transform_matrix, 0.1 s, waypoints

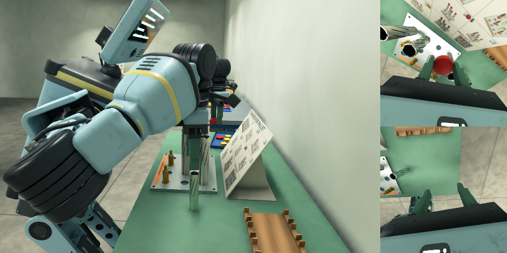R 342 -387 316, 0 1 -100, -1 -100 -1, 65. L 497 65 276, 0 1 -100, 22 -97 -1, 45. Base. Camera 277 -885 542, 11 95 -29, 99 -11 2
right matrix: 1.000 -0.009 0.003 0.342 -0.009 -1.000 0.009 -0.387 0.003 -0.009 -1.000 0.316; gripper: 0.065
left matrix: 0.974 0.225 0.003 0.497 0.225 -0.974 0.014 0.065 0.006 -0.013 -1.000 0.276; gripper: 0.045
base: 0.000 0.000 0.000

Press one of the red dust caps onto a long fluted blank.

right matrix: 1.000 -0.011 0.005 0.341 -0.011 -1.000 0.010 -0.387 0.005 -0.010 -1.000 0.316
left matrix: 0.978 0.208 0.003 0.463 0.208 -0.978 0.014 0.012 0.006 -0.013 -1.000 0.300; gripper: 0.036
